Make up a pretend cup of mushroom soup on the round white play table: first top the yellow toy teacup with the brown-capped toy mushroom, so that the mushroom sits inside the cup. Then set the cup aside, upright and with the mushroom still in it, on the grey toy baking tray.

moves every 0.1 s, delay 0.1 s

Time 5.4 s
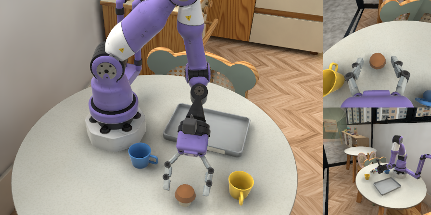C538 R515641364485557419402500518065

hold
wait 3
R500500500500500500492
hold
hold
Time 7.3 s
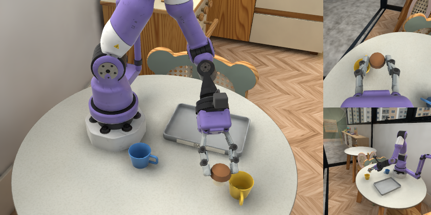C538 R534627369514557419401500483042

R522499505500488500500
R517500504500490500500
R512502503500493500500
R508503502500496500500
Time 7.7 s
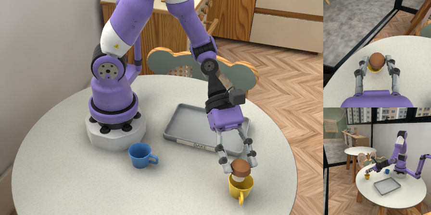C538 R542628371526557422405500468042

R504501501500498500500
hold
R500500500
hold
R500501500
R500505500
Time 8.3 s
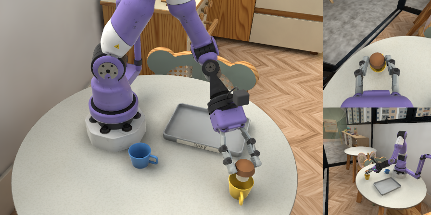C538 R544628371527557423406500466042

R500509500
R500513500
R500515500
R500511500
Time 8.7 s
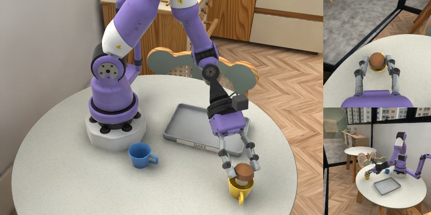C538 R543633371527557422406499467042

R500506500
R499503500
hold
R500500500
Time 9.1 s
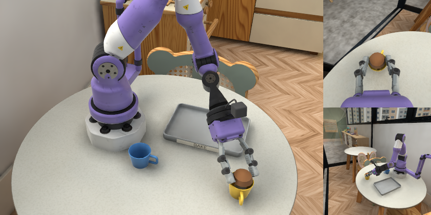C538 R543635371527557423406500467042

hold
R500500500500500500526
hold
hold
hold
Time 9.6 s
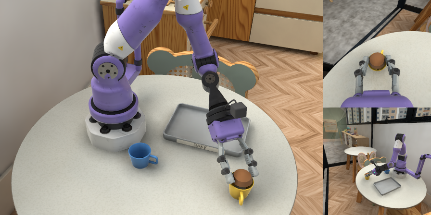C538 R543635371527557423406500467052

hold
hold
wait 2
R501503499502500500500
R501505499504500501500
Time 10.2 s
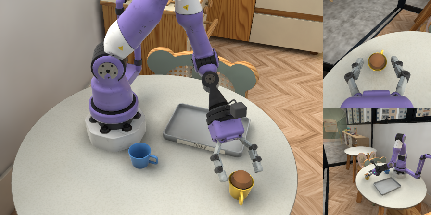C538 R543635371527557423406500467068

R501506499504500501500
R500506499503500501500
hold
R500501500
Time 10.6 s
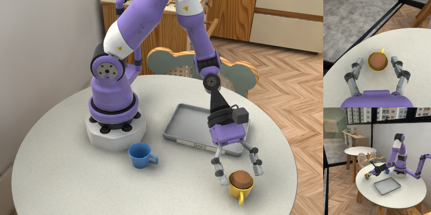C538 R544638370526562426406500467068

hold
R500500500500500500475
hold
hold
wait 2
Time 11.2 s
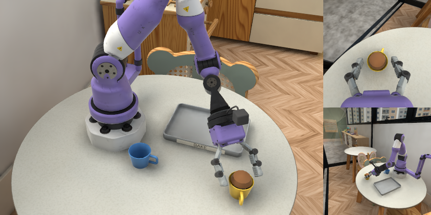C538 R544638370526562426406500467066

hold
hold
R500500500500500500493
hold
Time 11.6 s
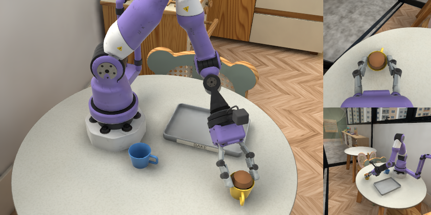C538 R544638370526562426406500467047

hold
R500494502500499500500
R500488505
R500485513500498500500
R499484522500497500500
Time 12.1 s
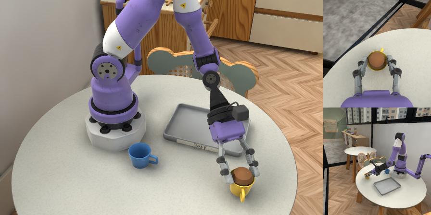C538 R544634372527562426406500465047

R499486531500497500500
R500489538500496500500
R500493543500494500500
R499496545500494500500
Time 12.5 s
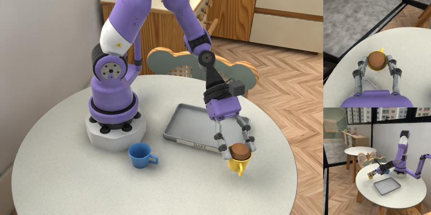C538 R543628387532561428409500460047

R499499543500495501500
R499501539500495501500
R500504533500496500500
R500505526501497500500
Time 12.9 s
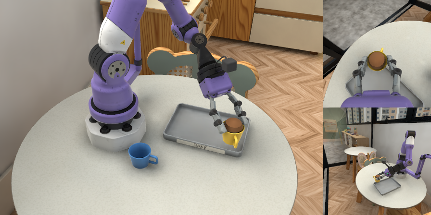C538 R542628405538561430412500452047

R500506519501497500500
R500506512
R500504506
R500501502
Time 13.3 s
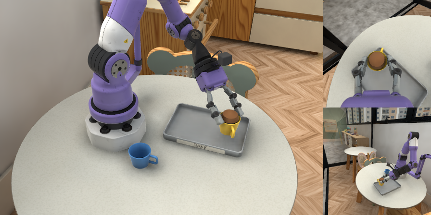C538 R542630412540561432414500450047

hold
hold
R500504500
R500509500
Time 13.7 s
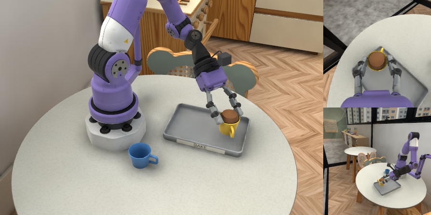C538 R542631413540562432414500450047

R500512500
R500513500
R500510500
R500505500
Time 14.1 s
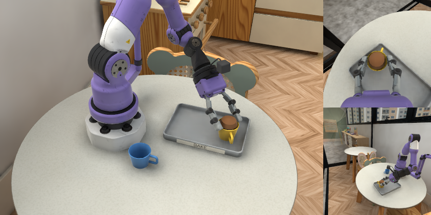C538 R542636412540561432414500450047

R500502500
hold
hold
R500500500500500500525
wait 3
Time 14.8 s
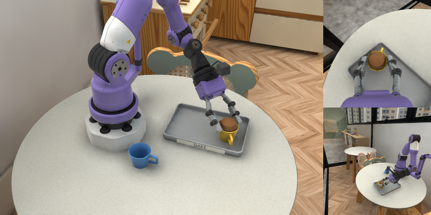C538 R542637412540562432414500450047

hold
hold
hold
hold
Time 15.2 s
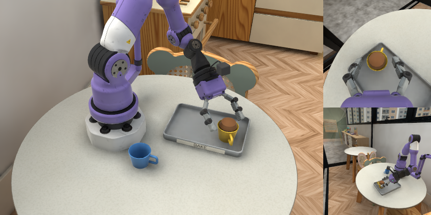C538 R542637412540562432414500450072

R500498500500500500510
R499491500
R499483501501500501500
R499474503503500502500
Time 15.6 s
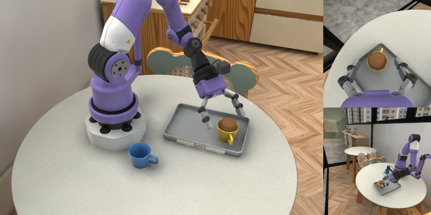C538 R542634413540562432414500449082

R498468503504500502500
R498465504504500503500
R498465504504500503500
R499471503503500502500
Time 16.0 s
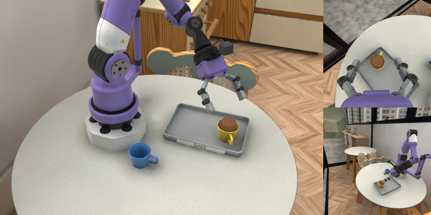C538 R541620414537567436414500449082

R500479501
R500489500
R500496500500501500500
hold
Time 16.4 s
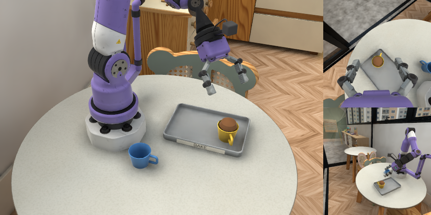C538 R541612415537569438414500449082

R500500500500500500500
hold
hold
hold
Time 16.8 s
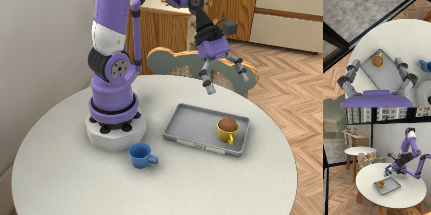C538 R541612415536570438414500450082

hold
hold
hold
hold
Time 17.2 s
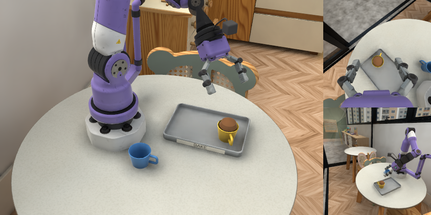C538 R541612415536569438414500450082

done
